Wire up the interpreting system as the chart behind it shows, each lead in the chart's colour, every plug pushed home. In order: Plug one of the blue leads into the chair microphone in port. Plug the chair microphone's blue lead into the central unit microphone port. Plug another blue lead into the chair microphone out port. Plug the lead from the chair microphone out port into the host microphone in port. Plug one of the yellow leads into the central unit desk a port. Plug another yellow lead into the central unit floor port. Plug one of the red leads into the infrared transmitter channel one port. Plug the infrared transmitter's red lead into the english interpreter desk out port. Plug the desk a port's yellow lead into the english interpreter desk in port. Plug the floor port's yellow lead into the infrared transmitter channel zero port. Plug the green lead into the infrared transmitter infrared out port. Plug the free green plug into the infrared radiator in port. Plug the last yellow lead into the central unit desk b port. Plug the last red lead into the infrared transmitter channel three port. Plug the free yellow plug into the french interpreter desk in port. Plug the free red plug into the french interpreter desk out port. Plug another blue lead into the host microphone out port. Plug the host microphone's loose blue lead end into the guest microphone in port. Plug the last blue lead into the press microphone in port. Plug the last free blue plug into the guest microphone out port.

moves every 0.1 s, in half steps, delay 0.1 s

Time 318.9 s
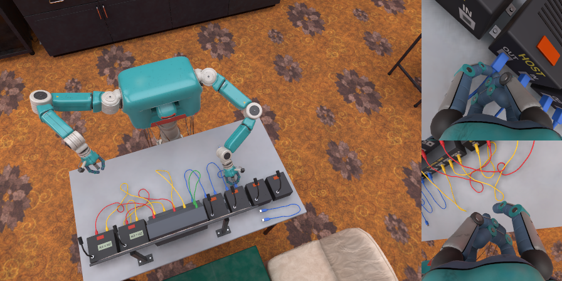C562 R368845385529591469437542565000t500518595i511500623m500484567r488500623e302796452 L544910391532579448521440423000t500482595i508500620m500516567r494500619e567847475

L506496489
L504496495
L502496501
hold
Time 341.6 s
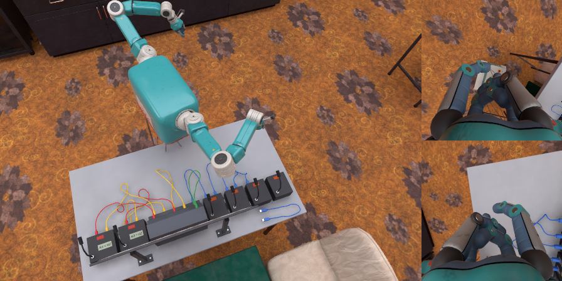C562 R572845454523591535451542424000t500518595i511500623m500484567r488500623e522796373 L463845627542591506590458511000t500482595i512500623m500516567r488500623e368793614

R497496498 B508548498
R498496496 B514548495
B521548485
L509500504 B528547480
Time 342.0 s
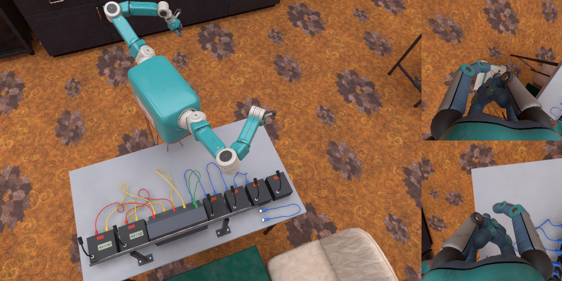C562 R575845460522591536454543422000t500518595i511500623m500484567r488500623e528796378 L458845628542590508589457515000t500482595i512500623m500516567r488500623e365793612

R503500499 B534546479
L502498501500502500500 B540546478
B547545478
B553544478
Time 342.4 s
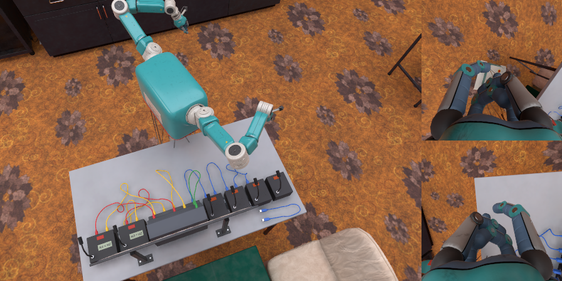C562 R586845467522591536454542422000t500518595i511500623m500484566r488500623e539796385 L469845636542591507589458515000t500482595i512500623m500516567r488500623e376793619

B558543478
B562542478
R500498500 B567541478
B571540478
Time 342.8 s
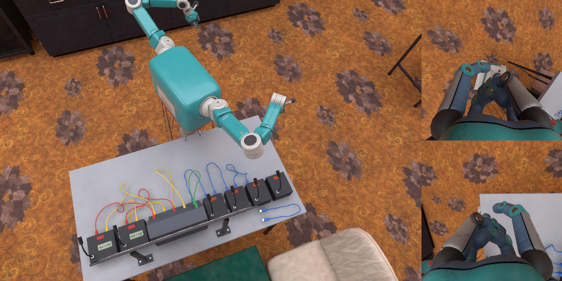C562 R604845480522591536454542422000t500518595i511500623m500484567r488500623e557796398 L488845649542591507589458515000t500482595i512500623m500516567r488500623e394793632

B574539478
B576538478
B577536478
B578535478
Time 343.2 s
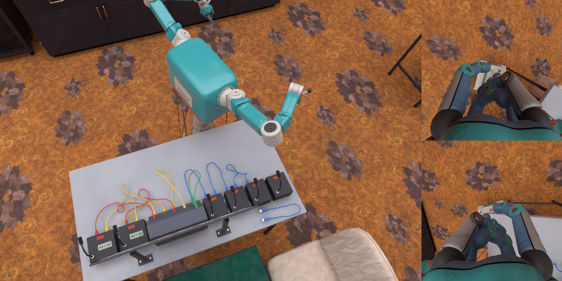C562 R629845497521591536454542422000t500518596i511500623m500484567r488500623e581796415 L512845666542591507589458515000t500482596i512500623m500516567r488500623e418793649

B579534477
B578533477
B576531477
B574530477
